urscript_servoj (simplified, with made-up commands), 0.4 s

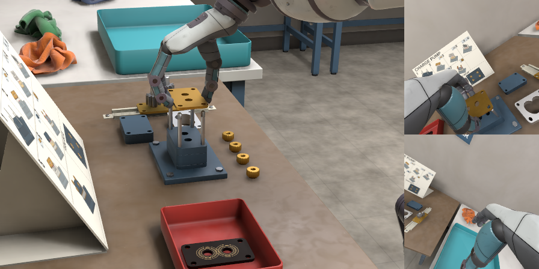R joints 29 106 -4 127 85 -58 42, 545 -429 444, 0 0 -100, 100 0 0, 119, tips 21 -14 152, 30 130 154, 6 130 155. L joints 92 49 -94 112 36 -72 82, 706 161 143, 3 0 -100, -99 -12 -3, 54, tips 21 -19 153, 34 -94 154, 9 -94 154. Torso joints 524. Camera 837 1342 585, -12 -91 -40, -99 13 1
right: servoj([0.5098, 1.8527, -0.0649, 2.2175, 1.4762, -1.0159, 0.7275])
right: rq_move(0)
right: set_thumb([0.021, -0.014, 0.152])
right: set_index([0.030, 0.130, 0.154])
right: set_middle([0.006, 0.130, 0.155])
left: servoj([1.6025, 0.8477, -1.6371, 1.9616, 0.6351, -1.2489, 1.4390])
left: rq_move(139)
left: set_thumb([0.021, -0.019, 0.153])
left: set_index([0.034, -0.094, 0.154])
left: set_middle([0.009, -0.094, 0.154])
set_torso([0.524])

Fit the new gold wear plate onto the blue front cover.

right: servoj([0.5120, 1.8526, -0.0671, 2.2183, 1.4759, -1.0160, 0.7277])
left: servoj([1.5928, 0.8447, -1.6380, 1.9535, 0.6261, -1.2422, 1.4405])
left: rq_move(171)
left: set_thumb([0.023, -0.046, 0.148])
left: set_index([0.033, -0.081, 0.152])
left: set_middle([0.008, -0.081, 0.151])
